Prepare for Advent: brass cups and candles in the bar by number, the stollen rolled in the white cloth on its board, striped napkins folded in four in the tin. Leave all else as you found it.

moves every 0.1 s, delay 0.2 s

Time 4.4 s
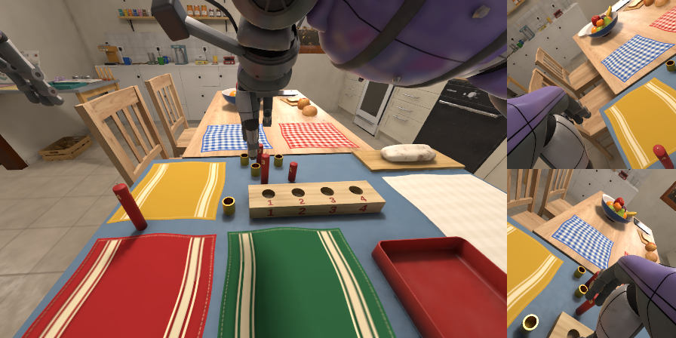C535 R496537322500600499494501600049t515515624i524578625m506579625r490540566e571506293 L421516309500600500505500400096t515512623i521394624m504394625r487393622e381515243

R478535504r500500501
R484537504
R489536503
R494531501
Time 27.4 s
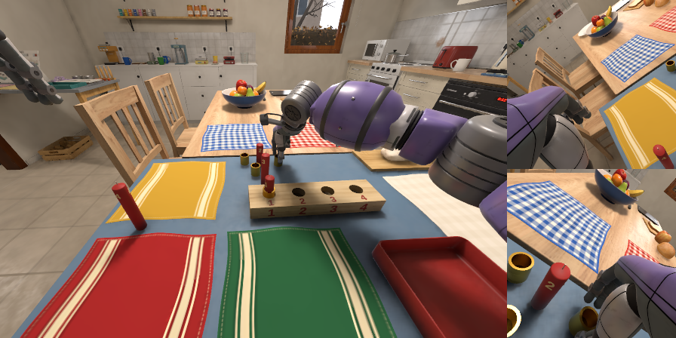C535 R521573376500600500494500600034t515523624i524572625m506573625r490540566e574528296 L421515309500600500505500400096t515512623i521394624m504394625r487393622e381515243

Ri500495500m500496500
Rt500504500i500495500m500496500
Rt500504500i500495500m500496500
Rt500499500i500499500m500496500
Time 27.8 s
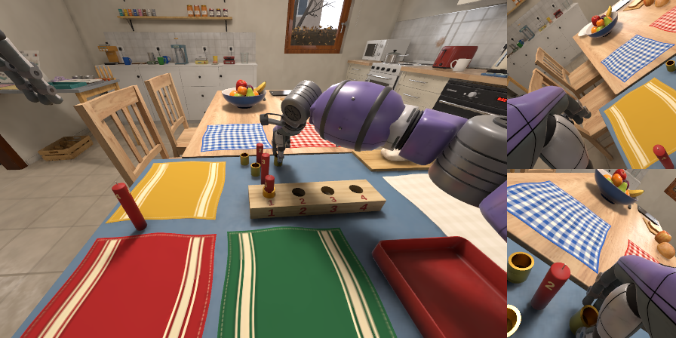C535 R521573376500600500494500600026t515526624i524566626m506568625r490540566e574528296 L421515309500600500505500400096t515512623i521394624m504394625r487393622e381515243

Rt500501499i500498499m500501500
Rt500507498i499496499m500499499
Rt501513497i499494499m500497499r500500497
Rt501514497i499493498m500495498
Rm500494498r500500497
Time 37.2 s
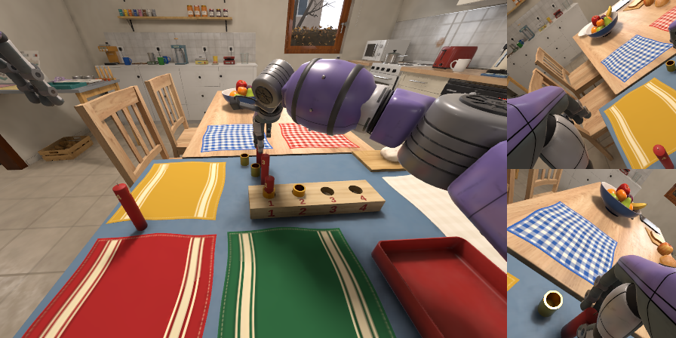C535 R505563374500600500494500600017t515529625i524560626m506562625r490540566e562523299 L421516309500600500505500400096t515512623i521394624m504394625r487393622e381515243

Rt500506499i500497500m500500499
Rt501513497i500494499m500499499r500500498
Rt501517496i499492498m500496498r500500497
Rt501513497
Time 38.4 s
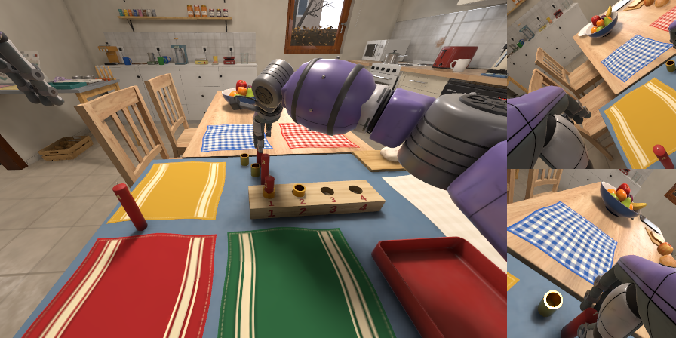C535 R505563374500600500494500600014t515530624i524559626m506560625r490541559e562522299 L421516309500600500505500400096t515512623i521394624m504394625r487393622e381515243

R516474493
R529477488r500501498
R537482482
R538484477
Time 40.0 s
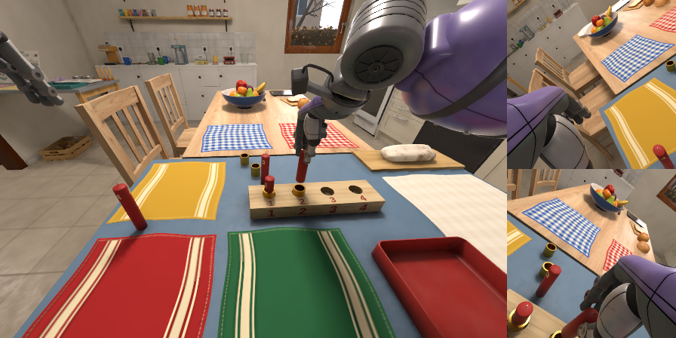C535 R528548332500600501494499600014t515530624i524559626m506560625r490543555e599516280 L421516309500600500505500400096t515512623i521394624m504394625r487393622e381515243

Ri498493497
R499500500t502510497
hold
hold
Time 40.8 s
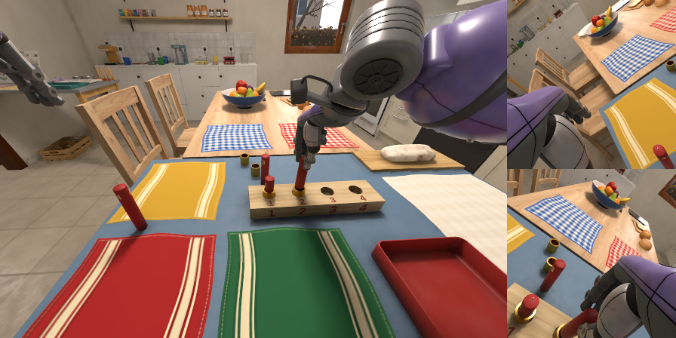C535 R528550332500600499494501600015t515530624i524559625m506560625r490543555e599516281 L421516309500600500505500400096t515512623i521394624m504394625r487393622e381515243

R500503500
R500503500
R500505500
R500507500
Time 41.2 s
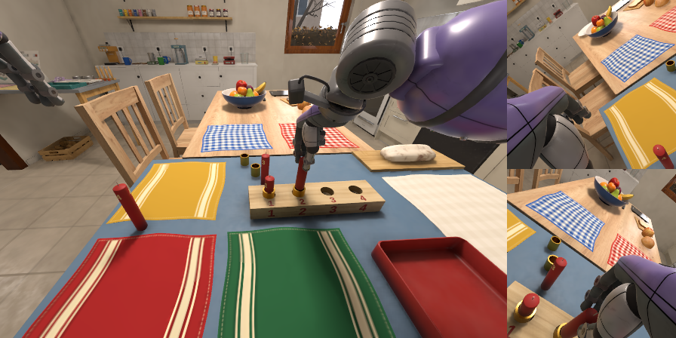C535 R528551332501600497494503600015t515530624i524559625m506560625r490543555e598517281 L421516309500600500505500400096t515512623i521394624m504394625r487393622e381515243

R500508500
R500508500
R500508500
R500508500
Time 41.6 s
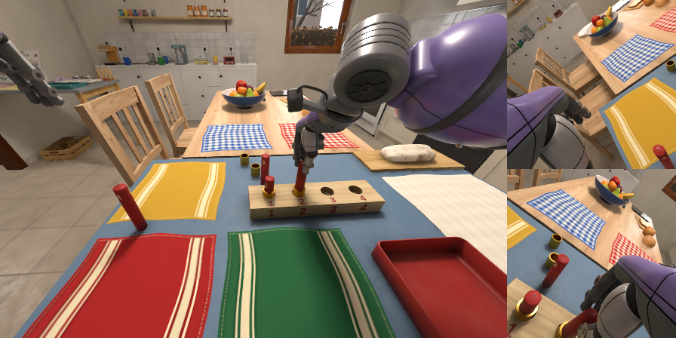C535 R528554332501600497494503600015t515530624i524559625m506560625r490543555e599518281 L421516309500600500505500400096t515512623i521394624m504394625r487393622e381515243

R500507500
R500505500
R500503500
hold
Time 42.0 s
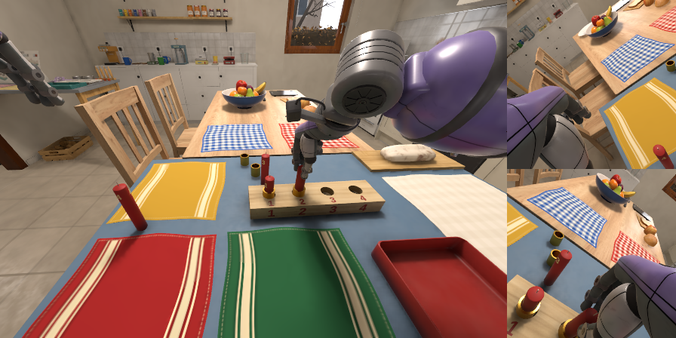C535 R528557332501600497494503600015t515530624i524559625m506560625r490543555e599519281 L421516309500600500505500400096t515512623i521394624m504394625r487393622e381515243

hold
hold
Rt501505499i499496499m500498499
Rt501500500i500499500m500499500
Rt500499500i500501500m500501500
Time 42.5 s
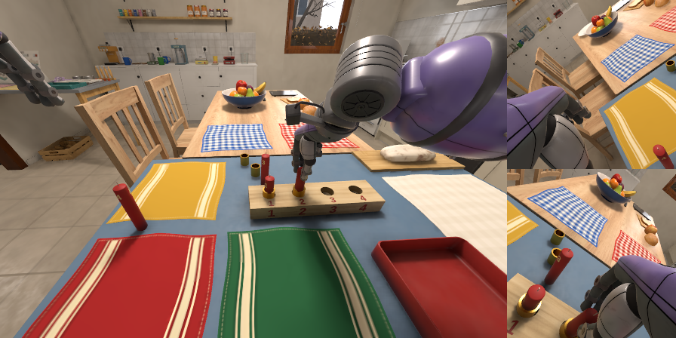C535 R528557332501600497494503600015t515530624i524559625m506560625r490543555e599520281 L421516309500600500505500400096t515512623i521394624m504394625r487393622e381515243

Rt500499500i500502500m500502500
Rt500498500i500503500m500503500
Rt500498500i500503500m500503500
Rt500494500i500509500m500508500r500499504
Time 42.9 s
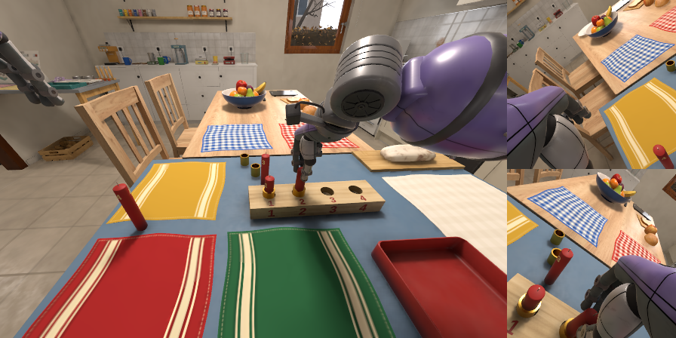C535 R528557332501600497494503600019t515527625i524561625m506562625r490543555e599520281 L421516309500600500505500400096t515512623i521394624m504394625r487393622e381515243

Rt500496500r500499505
Rr500499505
Rr500499506
Rr500499505
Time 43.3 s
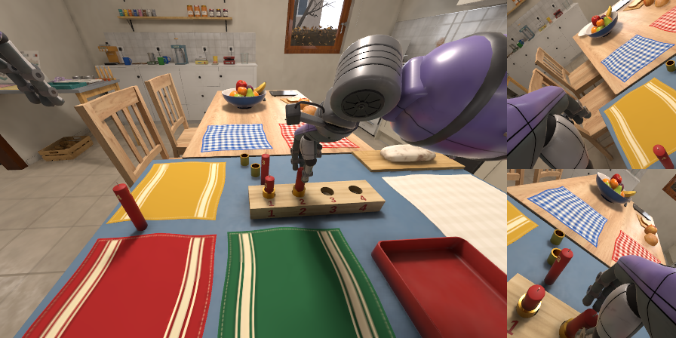C535 R528557332501600497494503600032t515523625i524570626m506570625r490542560e599520281 L421516309500600500505500400096t515512623i521394624m504394625r487393622e381515243

Rr500499504
Rt500501500
hold
hold
R501493500t500495500i500505500m500505500
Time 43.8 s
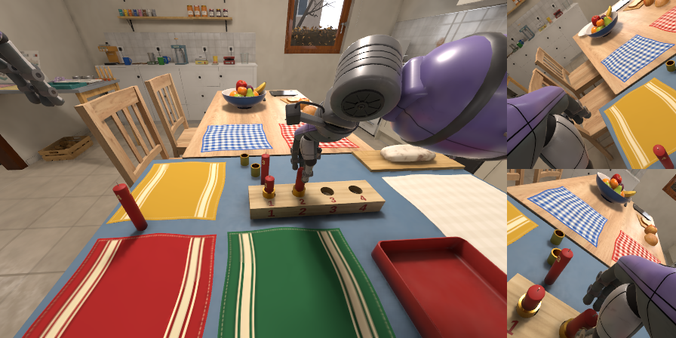C535 R528557332501600497494503600032t515523625i524570626m506570625r490540566e599520281 L421516309500600500505500400096t515512623i521394624m504394625r487393622e381515243

R501486500i500506500m500506500
R500477500
R498473502
R490474513
R481482524
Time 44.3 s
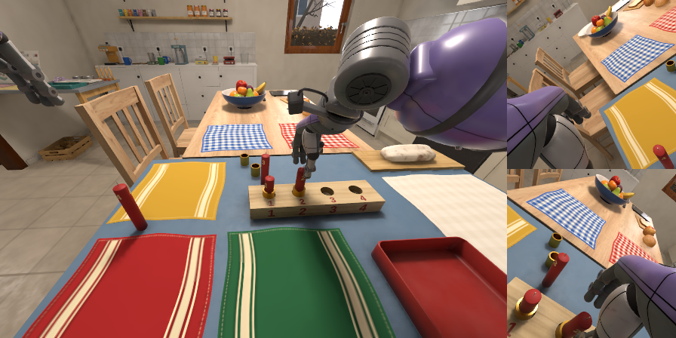C535 R528550332501600497494503600042t515519625i524576626m506576625r490540566e598516281 L421516309500600500505500400096t515512623i521394624m504394625r487393622e381515243

R474490533
R471496537501500500500
R471499537
R470500538502500501500
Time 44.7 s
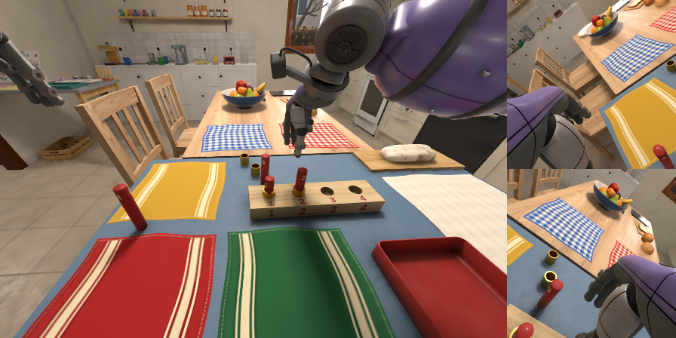C535 R520544342501600497494503600043t515518625i524576626m506576625r490540566e586513289 L421516309500600500505500400096t515512623i521394624m504394625r487393622e381515243

R471500538
R471501538
R471501538
R471503537502500500500
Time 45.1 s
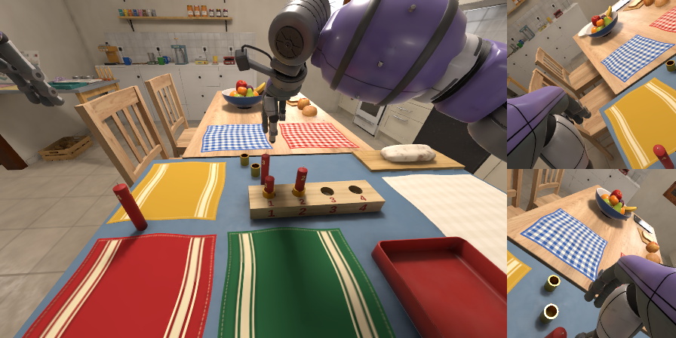C535 R508543358500600498494502600043t515518625i524576626m506576625r490540566e569513295 L421516309500600500505500400096t515512623i521394624m504394625r487393622e381515243

R473510536
R475519533
R482532524
R488541515
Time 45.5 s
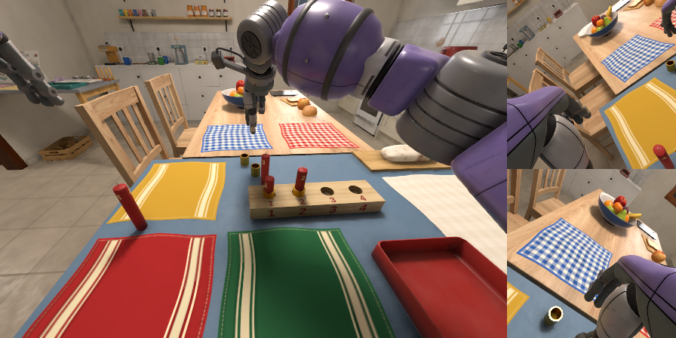C535 R496546372500600499493501600043t515518625i524576626m506576625r490540566e550515298 L421516309500600500505500400096t515512623i521394624m504394625r487393622e381515243

R496544508
R499542503
R500536501
R500529500
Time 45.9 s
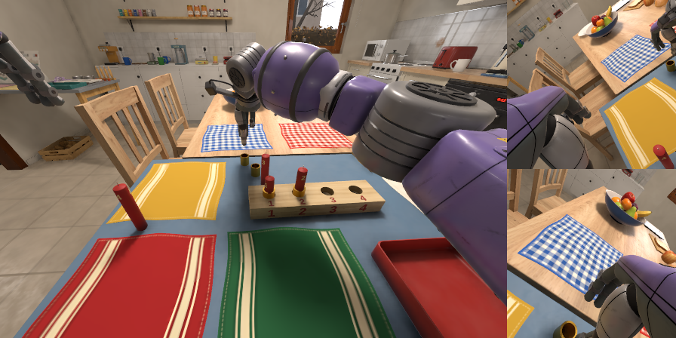C535 R492561378500600499494501600043t515518625i524576626m506576625r490540566e547523300 L421516309500600500505500400096t515512623i521394624m504394625r487393622e381515243

R500521500
R500515500
R500508500
hold
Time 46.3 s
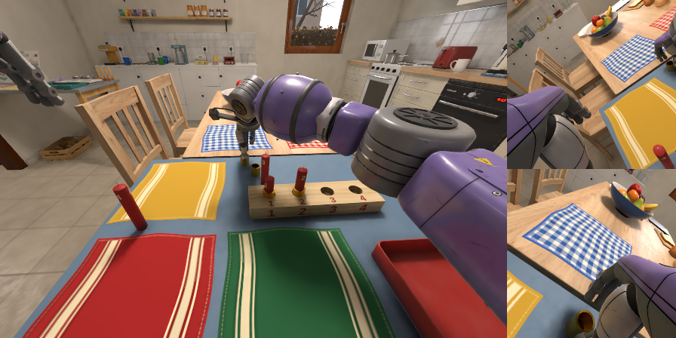C535 R492572378500600500494500600043t515518625i524576626m506576625r490540566e548528300 L421516309500600500505500400096t515512623i521394624m504394625r487393622e381515243

hold
Rt500505500i500497500m500497500
Rt500507500i500494500m500495500
Rt500507500
Rt500505500i500494500m500495500
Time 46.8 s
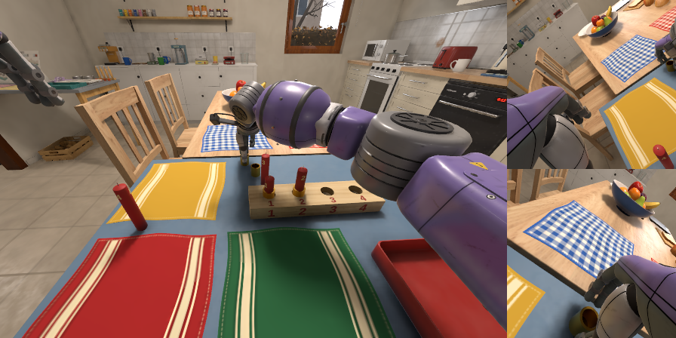C535 R492574378500600500494500600039t515521625i524575626m506575625r490540566e548528300 L421516309500600500505500400096t515512623i521394624m504394625r487393622e381515243

Rt500505500i500494500m500495500
Rt500505500i500494500m500495500
Rt500505500i500494500m500495500
Rt500503499i499498500m500499500
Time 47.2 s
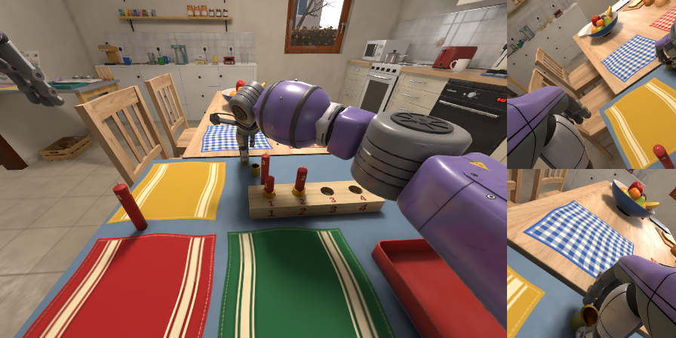C535 R492574378500600500494500600025t515527625i524567626m506568625r490540566e548528300 L421516309500600500505500400096t515512623i521394624m504394625r487393622e381515243

Rt501509497i499496498m500497498r500500499
Rt501514496i499494498m500495498r500500497
Rt501515496i499492498m500494498
Rm500493498r500500497
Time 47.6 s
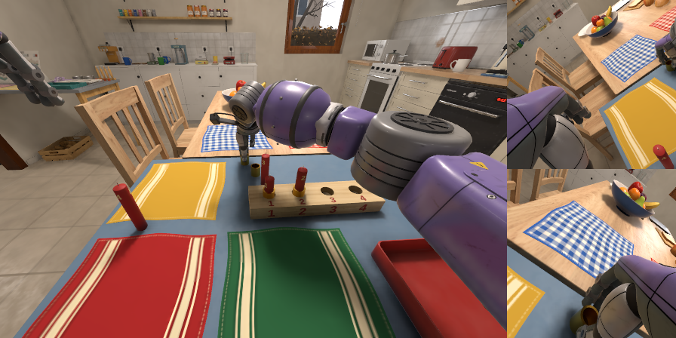C535 R492574378500600500494500600023t515528624i524566626m506567625r490540565e548528300 L421516309500600500505500400096t515512623i521394624m504394625r487393622e381515243

Rt501514496r500500497
hold
Rr500501497
R500499500
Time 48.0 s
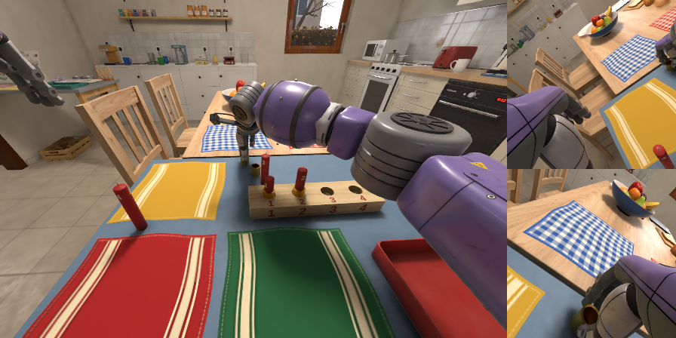C535 R492574378500600500494500600022t515529624i524565626m506567625r490540561e548528300 L421516309500600500505500400096t515512623i521394624m504394625r487393622e381515243

R500494500
R500487500r500501497
R501479500
R504474499
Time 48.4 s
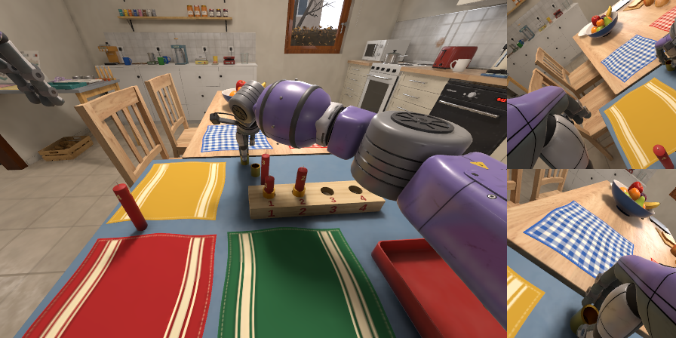C535 R492572378500600500494500600022t515529624i524566626m506567625r490541559e548527300 L421516309500600500505500400096t515512623i521394624m504394625r487393622e381515243

R515472498
R527474496
R537484495
R541494494500500500500
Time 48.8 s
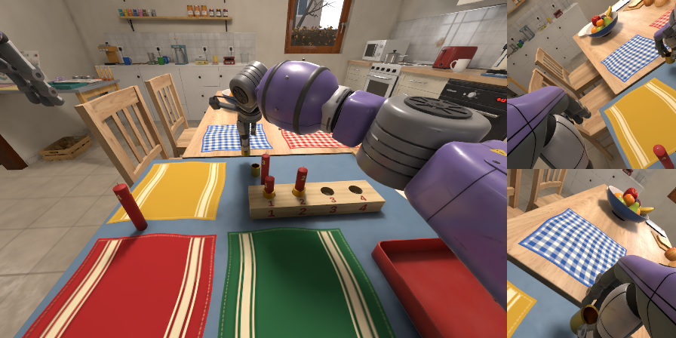C535 R496562377500600500494500600022t515529624i524566626m506567625r490542556e553522300 L421516309500600500505500400096t515512623i521394624m504394625r487393622e381515243

R543499494
R544499494
R544499493
R543499492
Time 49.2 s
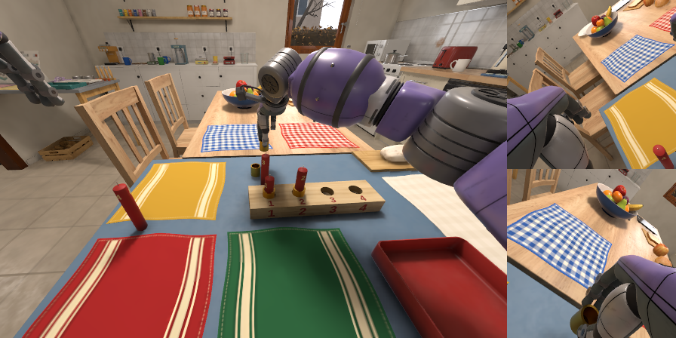C535 R513559375500600500494500600022t515529624i524566626m506567625r490542556e570521297 L421516309500600500505500400096t515512623i521394624m504394625r487393622e381515243

R542499489
R540500484
R536500477
R531500471e537500477
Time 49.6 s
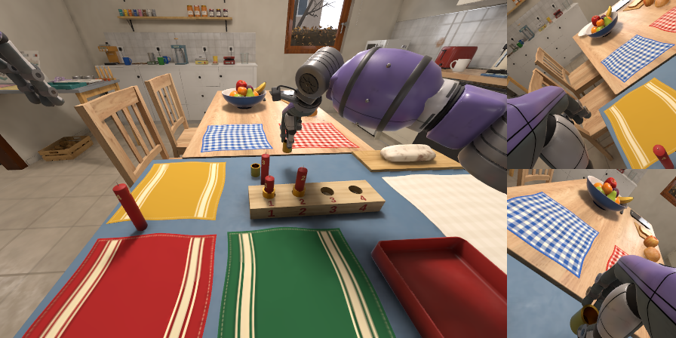C535 R530558371500600500494500600022t515529624i524566626m506567625r490542556e585523291 L421516309500600500505500400096t515512623i521394624m504394625r487393622e381515243

R525501465e535497475
R518502461e531498475
R511501458e527500476
R507502457
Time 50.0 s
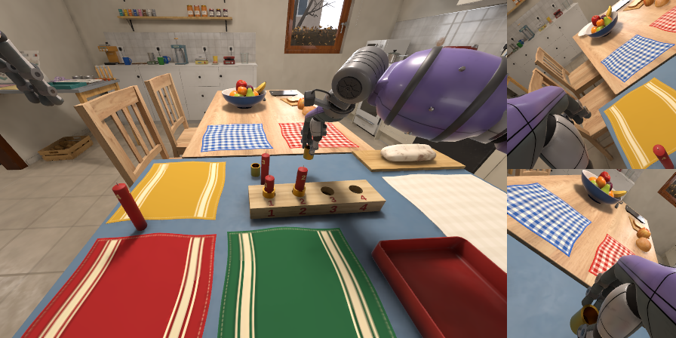C535 R542558359500600501494499600022t515529624i524566626m506567625r490542556e600522281 L421515309500600500505500400096t515512623i521394624m504394625r487393622e381514243

R504503459
R503502463
R503504468
R502506476
